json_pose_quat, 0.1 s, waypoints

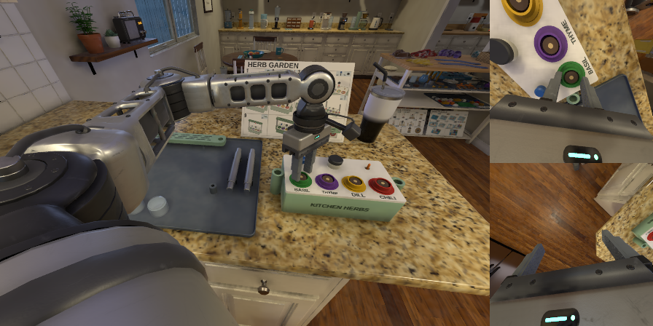R 380 -319 340, 0 0 -100, 0 100 0, 110. L 448 216 114, -2 -10 -99, -100 10 1, 36. Base. Head 46 40. Camera 99 61 439, 53 55 -64, 72 -69 0
{"right": {"position": [0.380, -0.319, 0.340], "rotation": [0.001, 0.000, 1.000, 0.001], "gripper": 0.110}, "left": {"position": [0.448, 0.216, 0.114], "rotation": [0.040, 0.672, -0.739, 0.033], "gripper": 0.036}, "base": [0.000, 0.000, 0.000], "head": [0.804, 0.698]}

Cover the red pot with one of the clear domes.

{"left": {"position": [0.441, 0.222, 0.121], "rotation": [0.037, 0.673, -0.738, 0.032]}, "head": [0.800, 0.694]}
